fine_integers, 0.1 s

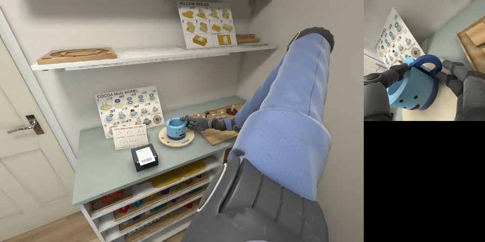R 522 -874 92, 94 -11 -32, -32 -60 -73, 73, tips 0 -49 177, 15 51 179, -15 43 177. Base. Head -60 32. Camera 97 -88 663, 43 -73 -53, -86 -51 0
52159,-87446,9157,-19680,10850,-15001,7298,0,-4853,17678,1517,5095,17850,-1517,4296,17741,0,0,0,-10399,5530

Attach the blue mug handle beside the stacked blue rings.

52182,-87413,9154,-19702,10842,-15003,8316,0,-5453,17678,1517,5595,17850,-1517,5196,17741,-2,0,-3,-10395,5530
